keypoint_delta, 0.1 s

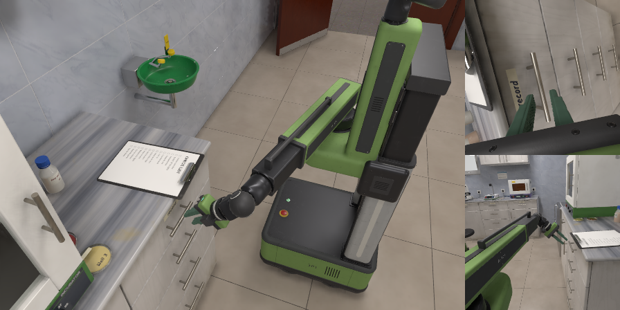R -149 924 714, -64 68 36, 64 73 -24, 27. Camera 1032, -1 67 74, 100 2 0

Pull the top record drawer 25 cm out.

R501516500499498500498499500
